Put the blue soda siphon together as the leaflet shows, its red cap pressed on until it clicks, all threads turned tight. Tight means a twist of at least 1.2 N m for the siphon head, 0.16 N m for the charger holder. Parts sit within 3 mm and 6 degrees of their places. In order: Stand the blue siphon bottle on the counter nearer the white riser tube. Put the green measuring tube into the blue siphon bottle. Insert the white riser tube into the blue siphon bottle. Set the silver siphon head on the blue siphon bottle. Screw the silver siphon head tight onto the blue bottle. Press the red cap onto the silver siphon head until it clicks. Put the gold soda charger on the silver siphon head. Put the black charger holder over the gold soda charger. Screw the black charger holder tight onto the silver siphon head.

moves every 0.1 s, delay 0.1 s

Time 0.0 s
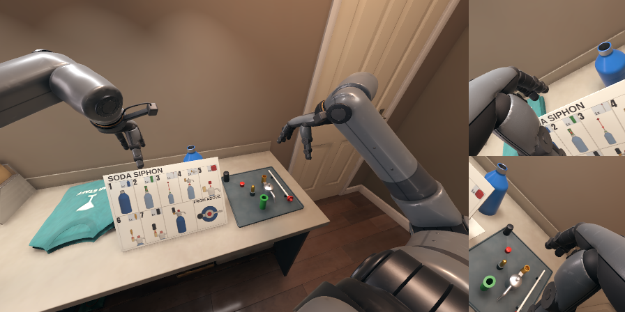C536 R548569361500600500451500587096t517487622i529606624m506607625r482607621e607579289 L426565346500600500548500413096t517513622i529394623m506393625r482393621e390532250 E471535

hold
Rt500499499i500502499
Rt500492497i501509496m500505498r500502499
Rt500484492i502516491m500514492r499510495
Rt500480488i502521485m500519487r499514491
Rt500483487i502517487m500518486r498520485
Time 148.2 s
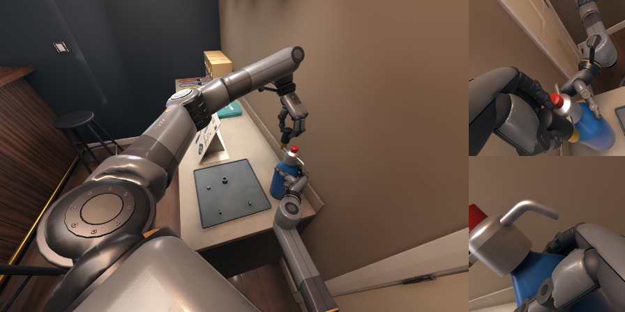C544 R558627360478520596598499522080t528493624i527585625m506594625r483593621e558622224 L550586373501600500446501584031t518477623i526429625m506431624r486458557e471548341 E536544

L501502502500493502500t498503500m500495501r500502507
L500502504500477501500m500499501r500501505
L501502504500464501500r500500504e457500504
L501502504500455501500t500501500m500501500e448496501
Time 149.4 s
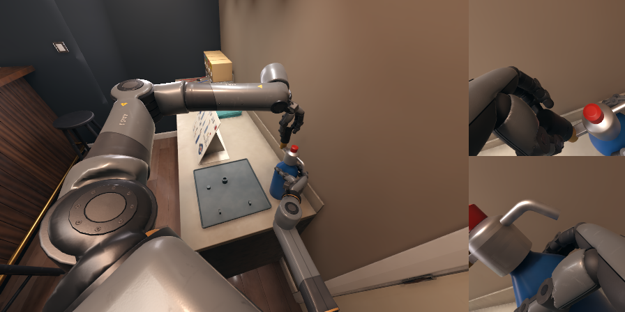C544 R558627360478520595597499522080t528493624i527585625m506594625r483593621e558622224 L550586374499600499420499440040t517481623i526425625m506424625r487460567e442542339 E536544

L502502505501448500500e526497505
L501502505500449500500t500497500i500505500m500504500
L501502504500452501500t500495500i499506500m500505500
L501502504500457502500m500505500
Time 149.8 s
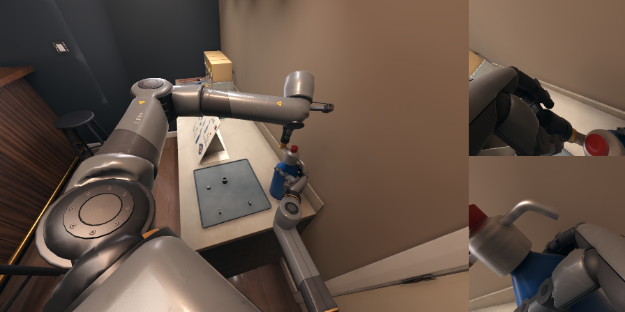C544 R558627360478520595597499522080t528493624i527585625m506594625r483593621e558622224 L550586374501600500492500400035t517479623i526428625m506427625r487460567e456543342 E536544

L500502504500466502500t500496500i500504500m500505500
L500502504500478501500t500501500i500501500m500501500
L501502503500489501500t501495499i500503499m500502499r500500499
Lt502486497i499507498m500505498r500500497
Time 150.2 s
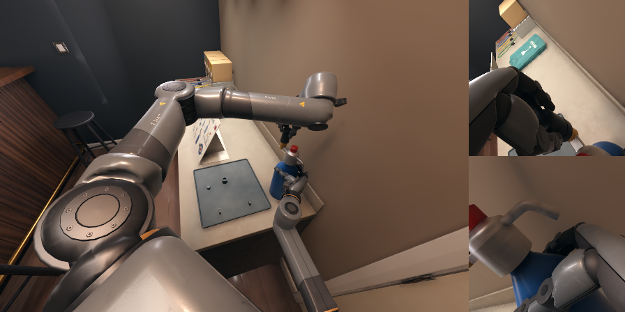C544 R558627360478520595597499522080t528493624i527585625m506594625r483593621e558622224 L550586374501600500527500404031t516478623i525432625m506431625r487460567e465544342 E536544

Lt502478494i499511497m500509496
L501502504t502479494m500508497r500500497
L501502505500503500500t503478494i499511497m500509497r500500497
L500501505500511500500i499511497r500500497
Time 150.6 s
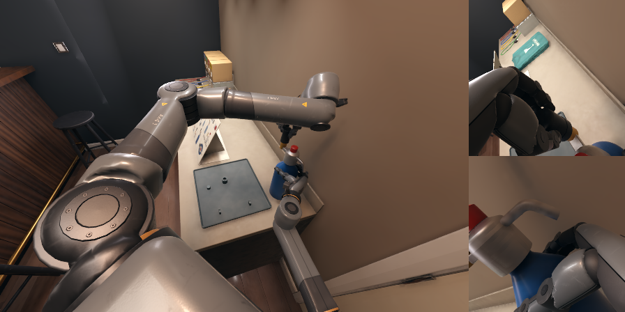C544 R558627360478520595597499522080t528493624i527585625m506594625r483593621e558622224 L550586374500600500528500404025t516475623i525434624m506433623r487460563e466544342 E536544

L500501505499521500500t503479494r500500497e480494500
L501502506499532500500t502481495i499510498m500507498r500500497
L501502505499542500500t501483496i499508498m500505499
L501502504499548500500t501486497i500506499m500504499r500499497
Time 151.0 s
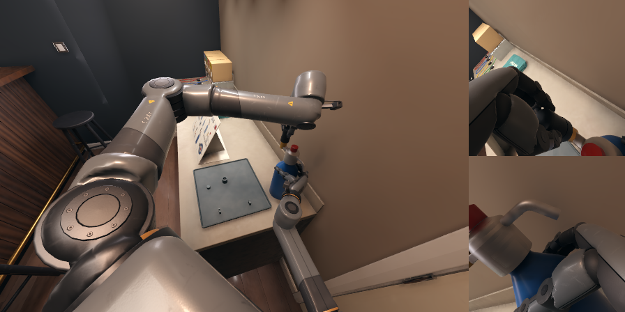C544 R558626360478520596598499522080t528493624i527585625m506594625r483593621e558622224 L550585374500600500482499402025t517475623i525434624m506434624r487460559e454542342 E536544

L501502504499552500500t501488497i500505498m500502499e465498495
L501502504499553499500t500491498i500504499m500501499e471495494
L501503504499552499500t500493499i500503499m500500499r500499499
L501502504500549499500m500501500
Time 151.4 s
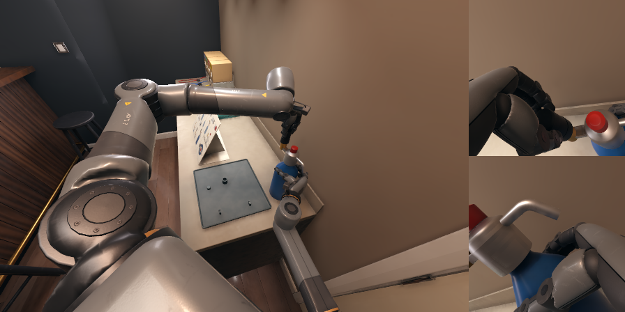C544 R558627360478520596598499522080t528493624i527585625m506594625r483593621e558621224 L550586374499600499424499436026t517476623i525434624m506434624r487459557e444542340 E536544

L502502504500548499500t500489498i500506499m500503500r500499499
L502502504499548499500t500488497m500504499
L502502504499548499500m500503499
L502502504499549499500t499491498i500505499m500502499
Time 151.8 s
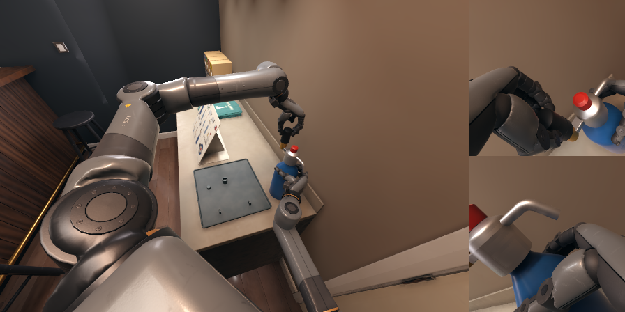C544 R558627360479520596598499522080t528493624i527585625m506594625r483593621e558622224 L550586374499600500400499502025t518475623i525433625m506434624r486457556e445544340 E536544

L502502503499552500500t498492498
L502502503499550500500t498493498e552505503
L502502503499547500500t499494499i500504499m500502500
L502502503499538500500t500497500i500502500m500501500
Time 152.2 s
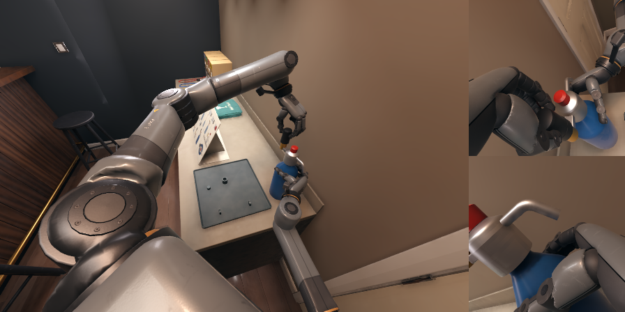C544 R558628360479520596598499522080t528493624i527585625m506594625r483593621e558622224 L549587374500600500434500575026t517475623i525433625m506433624r486457556e468549342 E536544

L501502503499526500500t501500500i500499500m500499500
L501502503500509500500t501501500
L502502503500490501500t500501500i500498500m500498500
L502502503500473501500t500502500i500497500m500497500e467499505
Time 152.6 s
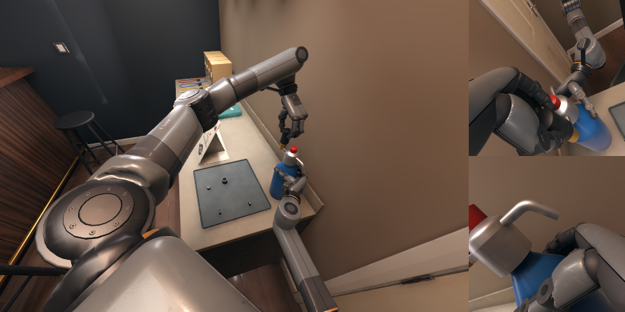C544 R558628360478520596598499522080t528493624i527585625m506594625r483593621e558622224 L549587374500600500449500586029t518477624i525432625m506432624r486457556e475548341 E536544

L502502503500462500500t500504500i501495500m500495500r500500501
L501503503500455500500t500505500i501494500m500494500r500501505
L501502504500450500500t499503500r500503506
L502502504500450499500t499501500r500502507e455487494
